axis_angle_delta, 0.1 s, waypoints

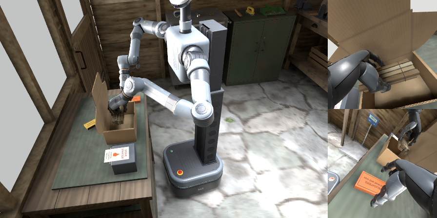R 414 -83 67, 0 4 -100, 24 97 4, 60, tips 17 -6 124, 28 98 125, 6 44 75, -13 40 67. L 498 181 150, 0 -25 -97, -100 0 0, 33, tips 16 -12 124, 26 -77 125, 6 -45 63, -13 -42 57. Base. Camera 453 1160 893, -16 -77 -62, -96 26 -7

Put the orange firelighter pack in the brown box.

right position: 0.0 0.1 0.0; rotation: 0.00 -0.92 0.40 0.3; thumb: 0.0 0.0 0.0; index: 0.0 0.1 0.0; middle: 0.0 0.0 0.0; ring: 0.0 0.0 0.0
left position: -0.2 -0.8 -0.1; rotation: -0.92 0.09 -0.37 0.2; gripper: 1.7; thumb: 0.2 -1.4 -0.1; index: -0.1 1.3 -0.2; middle: 0.0 0.0 0.0; ring: 0.0 0.0 0.0
